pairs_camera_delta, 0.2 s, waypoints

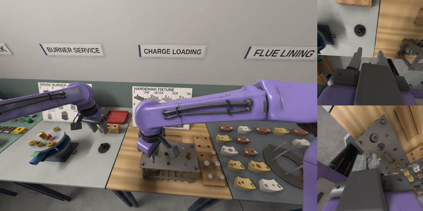R -22 186 410, 1 78 63, 55 -53 65, 16. L -283 119 515, 0 77 63, 98 12 -15, 47. Base. Camera 1483, 0 -78 -63

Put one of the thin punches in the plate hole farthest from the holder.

R: position x=-3 y=+13 z=+10 rotation rx=+0.2 ry=-0.6 rz=+0.2 grip=-16 | L: position x=+0 y=+0 z=+0 rotation rx=-0.2 ry=-0.1 rz=+0.0 | base forward=+0 left=+0 turn_left=+0.1
